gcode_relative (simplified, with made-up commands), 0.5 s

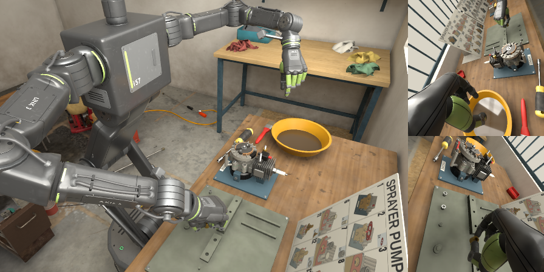R 451 -243 873, -1 -1 -100, 50 87 -1, 2, tips 18 34 106, 18 57 108, 7 44 63, -10 42 56, -22 41 51. L 494 272 1047, 0 1 -100, -50 86 1, 19, tips 15 -23 124, 15 -71 126, 6 -43 74, -10 -40 66, -21 -39 60. Base. Camera 647 -603 1476, -39 70 -60, 88 47 -2

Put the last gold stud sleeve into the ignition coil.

T1 G91 G1 X8.5 Y37.4 Z17.9 A-0.6 B0.3 C-10.2 S0.1
T2 G91 G1 X-0.6 Y0.4 Z0.2 A0.0 B0.0 C0.0 S19.4
